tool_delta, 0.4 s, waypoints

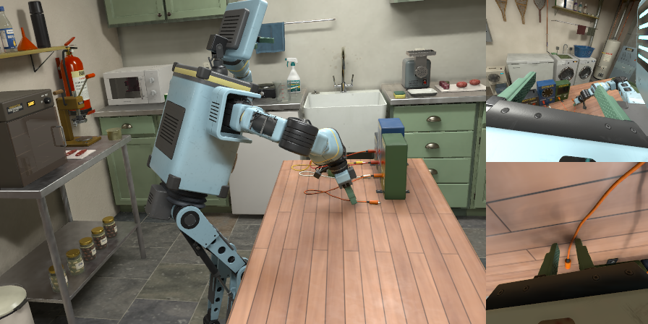R 348 664 1457, 36 93 -7, 14 2 99, 30. L 76 116 1896, 77 7 -64, -64 9 -76, 110. Base. Camera 682, -3 32 95, 100 8 0

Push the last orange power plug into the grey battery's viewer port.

R447491485507487519500 B500500500
